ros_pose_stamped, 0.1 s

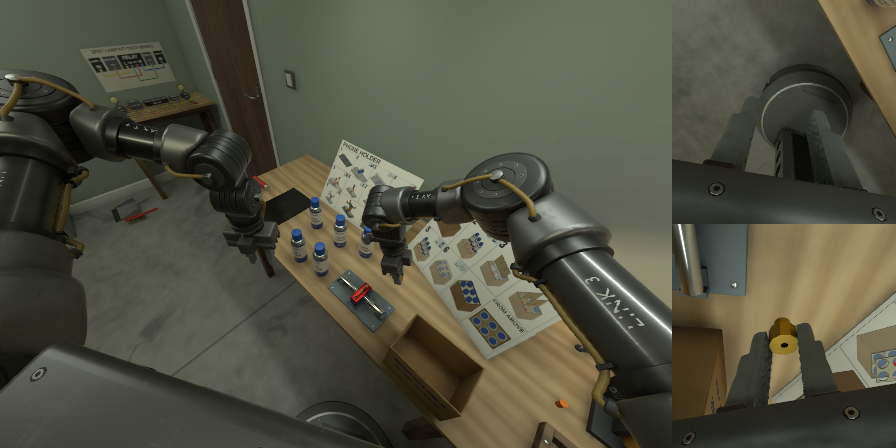R 535 -77 117, -5 -30 -95, 98 -18 0, 22. L 420 289 241, 0 0 -100, 14 -99 0, 39. Base. Camera 129 20 725, 68 17 -71, 24 -97 0
right_pose: {position: {x: 0.5348, y: -0.0766, z: 0.1174}, orientation: {x: 0.757, y: 0.634, z: -0.119, w: 0.100}}
right_gripper: {position: 0.0217}
left_pose: {position: {x: 0.4196, y: 0.2894, z: 0.2414}, orientation: {x: 0.997, y: 0.072, z: 0.000, w: 0.002}}
left_gripper: {position: 0.0393}
base: {forward: 0.0000, left: 0.0000, turn_left: 0.000}

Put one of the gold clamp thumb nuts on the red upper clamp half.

right_pose: {position: {x: 0.5337, y: -0.0372, z: 0.1182}, orientation: {x: 0.592, y: 0.791, z: -0.093, w: 0.125}}
right_gripper: {position: 0.0001}
left_pose: {position: {x: 0.4196, y: 0.2893, z: 0.2422}, orientation: {x: 0.997, y: 0.072, z: 0.000, w: 0.003}}
base: {forward: 0.0001, left: 0.0000, turn_left: 0.000}
